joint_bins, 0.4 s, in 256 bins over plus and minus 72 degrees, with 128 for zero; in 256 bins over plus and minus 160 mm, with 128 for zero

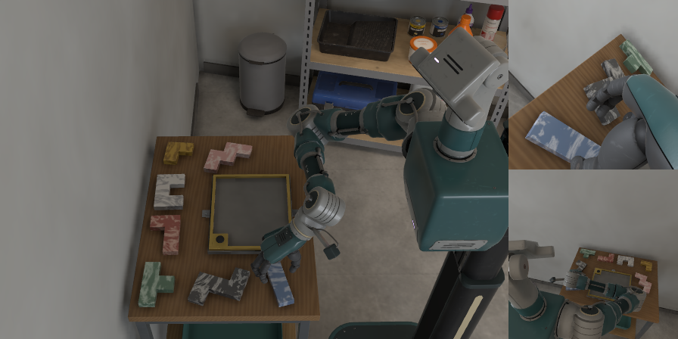R joints 49 33 -80 134 20 -93 72, 382 22 67, 1 0 -100, 96 28 1, 57, tips 15 11 124, 24 83 126, 6 84 125, -10 40 66, -21 39 60. Torso joints 731. Base. Camera 438 767 1241, 0 -68 -74, -100 1 -1

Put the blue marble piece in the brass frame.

128 128 128 128 127 128 128 150 128 126 128 128 127 128 128 127 128 128 128 128 128 128 128 128 128 128 128
